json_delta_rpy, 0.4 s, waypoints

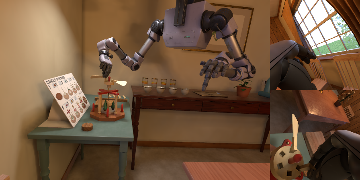R 466 -289 286, 24 -4 -97, 6 100 -3, 4, tips 15 37 124, 21 56 125, 5 56 125, -12 43 56, -28 39 51. L 388 334 342, 61 -1 -79, -77 -26 -59, 96, tips 15 12 123, 26 -105 124, 5 -106 125, -16 -106 122, -40 -102 103. Base. Camera 988 574 406, -67 -71 -20, -74 67 7

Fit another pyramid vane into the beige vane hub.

{"right": {"position": {"x": -1.7, "y": -0.8, "z": -1.0}, "rotation": {"roll": -0.3, "pitch": 0.1, "yaw": 0.3}, "grip": 0.00, "thumb": {"thumb_x": 1.9, "thumb_y": 13.6, "thumb_z": -4.8}, "index": {"index_x": -1.0, "index_y": -8.5, "index_z": -3.3}, "middle": {"middle_x": 0.0, "middle_y": -6.3, "middle_z": -2.7}, "ring": {"ring_x": 0.1, "ring_y": 0.1, "ring_z": 0.0}, "little": {"little_x": 0.3, "little_y": -0.4, "little_z": 0.3}}, "left": {"position": {"x": 0.1, "y": -0.4, "z": 0.0}, "rotation": {"roll": 0.0, "pitch": 0.0, "yaw": -0.1}}}
